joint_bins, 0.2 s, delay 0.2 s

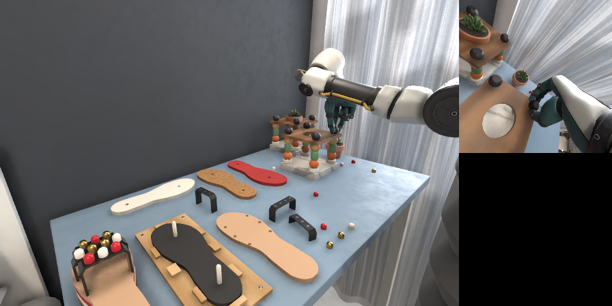R joints 24 10 79 -29 -102 84, 471 -407 145, 0 1 -100, -8 -100 -1, 17, tips 9 31 123, 25 60 125, 7 65 125, -10 41 57, -22 41 52. Torso joints 439. Base. Camera 141 373 346, 69 -64 -33, -69 -72 -4

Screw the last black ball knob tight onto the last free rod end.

129 128 127 129 127 130 0 129 129 128 128 128 128 128 127 127 128 128 128 128 128 128 128 128 128 128
